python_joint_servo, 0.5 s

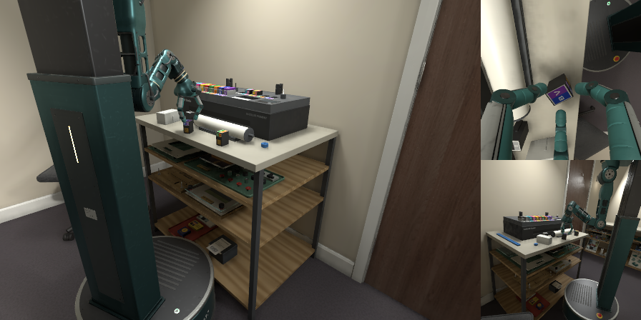R joints -14 -9 131 -37 -101 -128, 338 -2 850, 0 0 -100, -62 78 0, 51, tips 0 -33 152, 29 17 152, -29 17 152. Torso joints 680. Base. Camera -582 -636 1107, 85 35 -38, 39 -92 2
arm.servo_j([-0.246, -0.155, 2.285, -0.641, -1.759, -2.240])
arm.gripper.move(0.051)
arm.move_thumb(0.000, -0.033, 0.152)
arm.move_index(0.029, 0.017, 0.152)
arm.move_middle(-0.029, 0.017, 0.152)
torso.move(0.680)
base.move(0.000, 0.000, 0.000)

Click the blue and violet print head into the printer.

arm.servo_j([-0.246, -0.177, 2.236, -0.635, -1.702, -2.197])
arm.gripper.move(0.050)
arm.move_thumb(0.000, -0.034, 0.153)
arm.move_middle(-0.029, 0.017, 0.153)
